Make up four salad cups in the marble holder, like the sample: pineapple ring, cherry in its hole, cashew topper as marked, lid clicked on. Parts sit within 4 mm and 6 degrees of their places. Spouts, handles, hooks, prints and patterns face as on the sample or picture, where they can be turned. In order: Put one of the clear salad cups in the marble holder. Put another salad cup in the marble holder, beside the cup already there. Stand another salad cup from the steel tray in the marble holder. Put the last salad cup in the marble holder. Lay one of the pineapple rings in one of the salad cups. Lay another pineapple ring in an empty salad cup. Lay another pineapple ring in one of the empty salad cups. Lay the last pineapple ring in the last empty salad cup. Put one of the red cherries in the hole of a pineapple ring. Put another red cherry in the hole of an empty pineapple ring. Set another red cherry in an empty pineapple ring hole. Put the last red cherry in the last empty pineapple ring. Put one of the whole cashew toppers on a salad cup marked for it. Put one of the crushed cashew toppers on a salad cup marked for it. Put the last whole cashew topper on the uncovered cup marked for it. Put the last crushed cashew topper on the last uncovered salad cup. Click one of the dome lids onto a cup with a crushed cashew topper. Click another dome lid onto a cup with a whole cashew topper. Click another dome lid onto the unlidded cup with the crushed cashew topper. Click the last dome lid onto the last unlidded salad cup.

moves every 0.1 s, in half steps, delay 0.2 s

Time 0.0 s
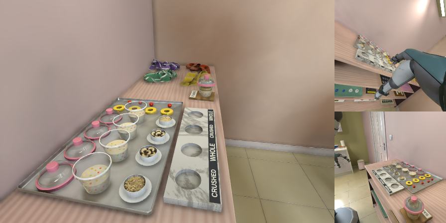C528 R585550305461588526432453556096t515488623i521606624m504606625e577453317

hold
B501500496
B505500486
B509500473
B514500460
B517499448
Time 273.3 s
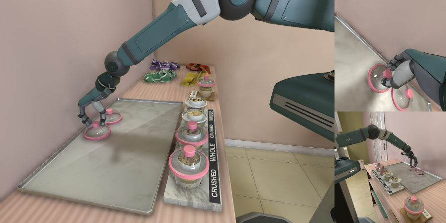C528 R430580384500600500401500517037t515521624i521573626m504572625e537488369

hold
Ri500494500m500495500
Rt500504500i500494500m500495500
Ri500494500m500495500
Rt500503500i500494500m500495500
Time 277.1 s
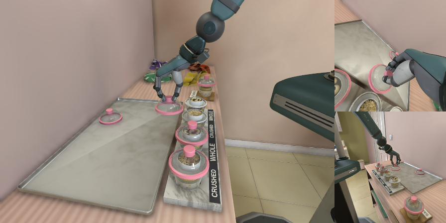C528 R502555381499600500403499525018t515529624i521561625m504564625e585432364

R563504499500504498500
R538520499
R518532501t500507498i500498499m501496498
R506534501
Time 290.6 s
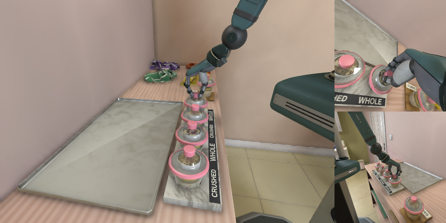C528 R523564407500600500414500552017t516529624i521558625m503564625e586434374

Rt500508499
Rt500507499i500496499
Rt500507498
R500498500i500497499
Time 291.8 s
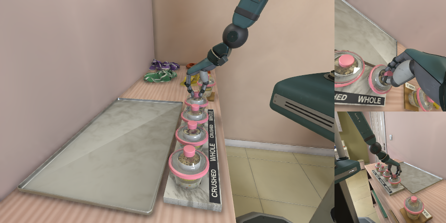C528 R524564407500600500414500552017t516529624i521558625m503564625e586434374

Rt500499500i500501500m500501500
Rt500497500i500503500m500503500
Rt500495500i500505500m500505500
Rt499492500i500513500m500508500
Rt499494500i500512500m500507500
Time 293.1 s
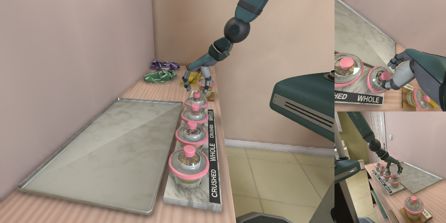C528 R525555407500600500414500552051t515515624i522579625m504581625e596429368

R537458479
R524476485
R511490492
hold
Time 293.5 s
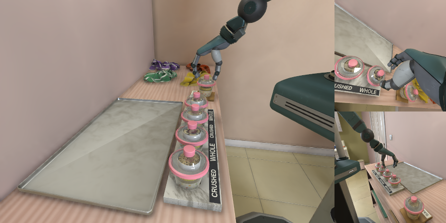C528 R532544402500600500414500552050t515514624i522579625m504580625e610425360

hold
hold
Rt500499500i500502500
Rt500494501i500508502m500504501
Rt500485501i501517501m500513501
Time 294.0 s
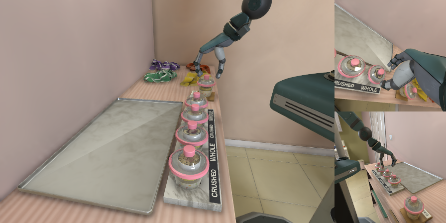C528 R533543402500600500414500552050t515514624i522579625m504580625e611425359

Rt500478500i502518500m501521501
Rt500481498i502517498m502521500
Rm502514499
Rm501506499
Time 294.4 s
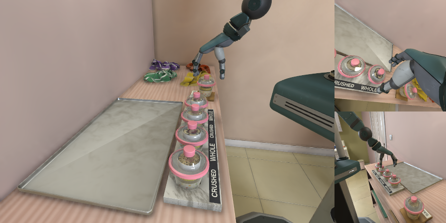C528 R533543402500600500414500552093t515492624i523601626m505600627e610425359

hold
hold
R491512508t500511501i500486501m500488500
R482526515
R470540526500502500500t500513501i500488500m500489500
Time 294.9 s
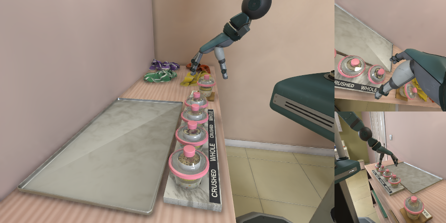C528 R533543402500600500414500552096t515489623i524604625m506606626e609426360

R465550529t500511500i500490500m500489500
R470550524t500511500i500489500m500488500
R481546516t500511500i500489500m500488500
R491540508t500511500i500491500m500488500
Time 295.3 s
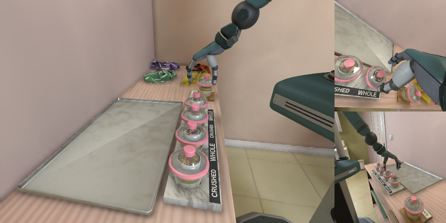C528 R526553407501600500415501552067t515506625i524586626m506589626e595429369

R498534502t500509500i500495500m500495500
R500528500t500502500i500497500m500495500
R502524500t500498500m500499500
R502514500t500502499i500497499m500496499
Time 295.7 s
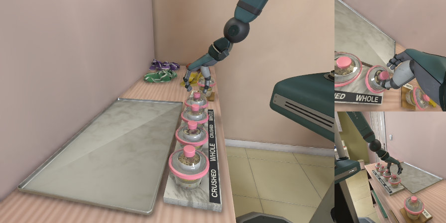C528 R524561409501600500415500553044t515518625i524576626m506577626e588433373

Rt500503500i500499500m500499500
Rt500504500i500498500m500498500
Rt500504500i500496500m500496500
Rt500505500i500495500m500495500
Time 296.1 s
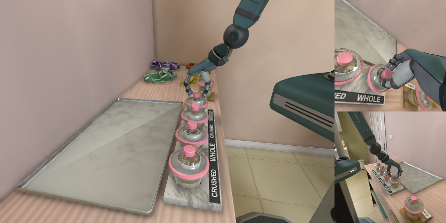C528 R525564409500600500415500553040t515519624i524574625m506574625e586433374

Rt500505500i500495500m500495500
Rt500504500i500495500m500495500
Rt500504500i500495500m500495500
Rt500505500i500495500m500495500
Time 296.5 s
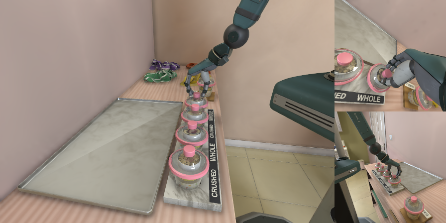C528 R525564408500600500415500553029t515524624i524568625m506568625e586433374

Rt500505500i500495500m500495500
Rt500501500i500499500m500499500
R500500500t500505498i500498499m500498498
Rt500509498i499497499m500496498
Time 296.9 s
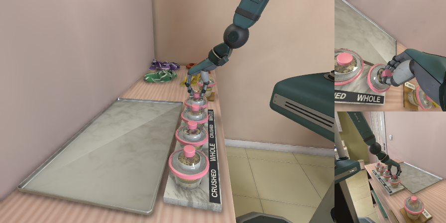C528 R524564409500600500415500553022t515527625i524564626m506564626e586433374

Rt501511497i499495498m500495498
hold
Rt501511497i499495498m500494498
Ri499495499
hold
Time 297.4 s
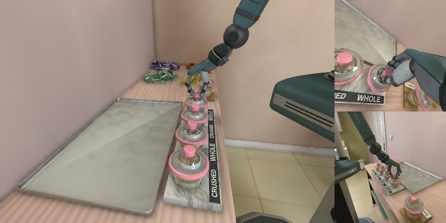C528 R524564409500600500415500553020t516529624i524563625m507564625e586433374

hold
R500496500
R500494500
R500494498
R499496496
R499500496
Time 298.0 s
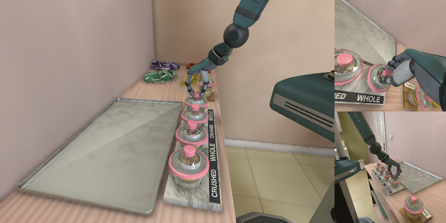C528 R524563408500600500415500552020t516529624i524563625m507564625e587433374

R500502498
R500502500
R500502500
hold
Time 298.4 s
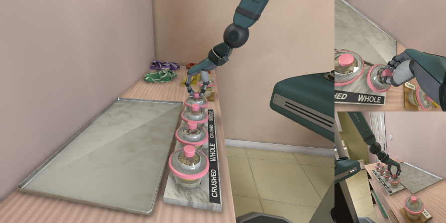C528 R524563408500600500415500552020t516529624i524563625m507564625e587433374

hold
Rt500508499i500496499m500495499
Rt500503500i500499500m500498500
Rt500499500i500501500m500501500
Rt500497500i500503500m500503500
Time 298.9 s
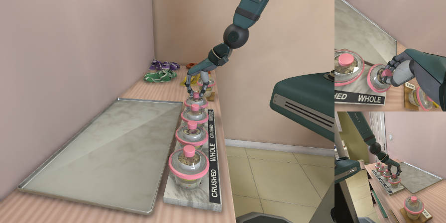C528 R524564408500600500415500552021t515528625i524563625m507564626e586433374

Rt500495500i500505500m500505500
Rt500494500i500508500m500508500
Rt500497500i500506500m500505500
Ri500503500
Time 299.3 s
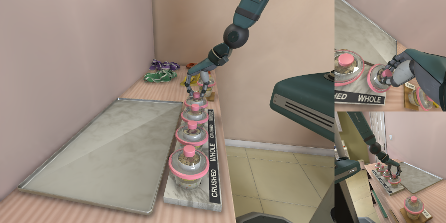C528 R524563408500600500415500552029t515524625i524568626m507568626e586433374

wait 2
R502498500t500495500i500504500m500504500
R502484500t500492500i500507500m500507500
R502468500
R508446497
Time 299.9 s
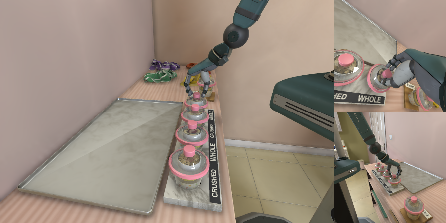C528 R524563408500600500415500552040t515519625i524574626m507574626e588433373

R515430491
R529430482
R540442474
R535460477
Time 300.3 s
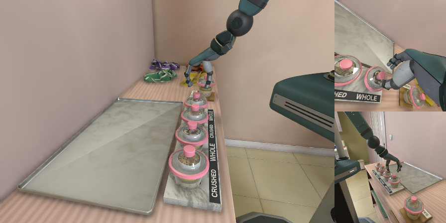C528 R527550406500600500415500552050t515514625i524579626m507579626e601427365

R524474485
R513488494
hold
hold
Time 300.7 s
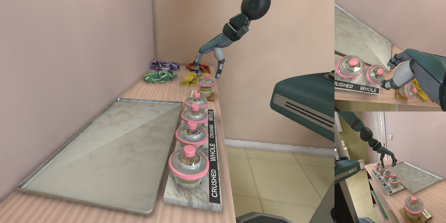C528 R533542402500600500415500552050t515514625i524579626m507579626e611425359

hold
hold
hold
hold
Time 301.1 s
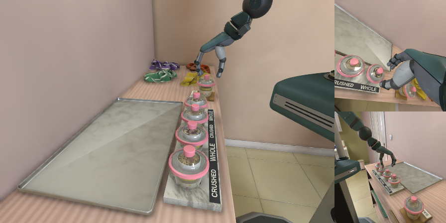C528 R534542402500600500415500552050t515514625i524579626m507579626e611425359

hold
hold
hold
hold
